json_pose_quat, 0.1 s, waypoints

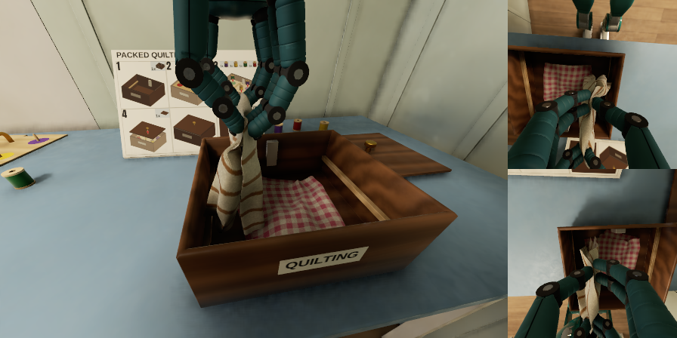R 462 -32 206, -1 -1 -100, 3 -100 1, 0, tips 0 -6 144, 12 9 146, -12 11 146. L 354 -26 207, 0 1 -100, -2 100 1, 0, tips 0 6 144, 12 -10 146, -12 -11 146. Base. Head -9 34. Camera 195 -13 258, 82 -12 -57, -15 -99 0
{"right": {"position": [0.462, -0.032, 0.206], "rotation": [0.005, 1.000, 0.014, -0.003], "gripper": 0.000, "thumb": [0.000, -0.006, 0.144], "index": [0.012, 0.009, 0.146], "middle": [-0.012, 0.011, 0.146]}, "left": {"position": [0.354, -0.026, 0.207], "rotation": [0.001, -0.011, 1.000, 0.004], "gripper": 0.000, "thumb": [0.000, 0.006, 0.144], "index": [0.012, -0.010, 0.146], "middle": [-0.012, -0.011, 0.146]}, "base": [0.000, 0.000, 0.000], "head": [-0.149, 0.601]}

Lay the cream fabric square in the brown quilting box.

{"right": {"position": [0.462, -0.080, 0.130], "rotation": [0.003, 1.000, -0.002, -0.004], "gripper": 0.001, "thumb": [0.000, 0.010, 0.135], "index": [0.012, -0.005, 0.140], "middle": [-0.012, -0.003, 0.140]}, "left": {"position": [0.355, -0.076, 0.131], "rotation": [0.003, 0.009, 1.000, 0.004], "thumb": [0.000, -0.010, 0.136], "index": [0.012, 0.004, 0.140], "middle": [-0.012, 0.003, 0.140]}, "base": [0.000, -0.001, 0.000], "head": [-0.147, 0.599]}
